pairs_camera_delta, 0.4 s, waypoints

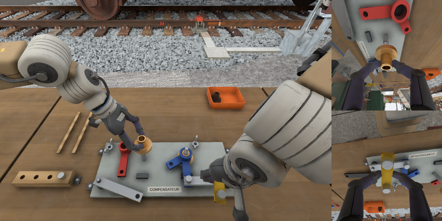R 139 183 409, 4 54 84, -99 -12 12, 20, tips 0 -18 145, 0 18 146. L -78 90 491, 46 62 63, 0 -71 70, 22, tips 0 18 145, 0 -20 146. Base. Head 0 45. Camera 540, 0 -71 -71

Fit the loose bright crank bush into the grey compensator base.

R: position x=+0 y=+0 z=-1 rotation rx=+0.0 ry=+0.0 rz=+0.1 grip=-15 thumb thumb_x=+0 thumb_y=+21 thumb_z=-10 index index_x=+0 index_y=-32 index_z=-16 | L: position x=-4 y=+16 z=+19 rotation rx=-0.6 ry=+0.6 rz=-1.4 grip=-15 thumb thumb_x=+0 thumb_y=-22 thumb_z=-10 index index_x=+0 index_y=+32 index_z=-16 | base forward=+0 left=+0 turn_left=+0.0
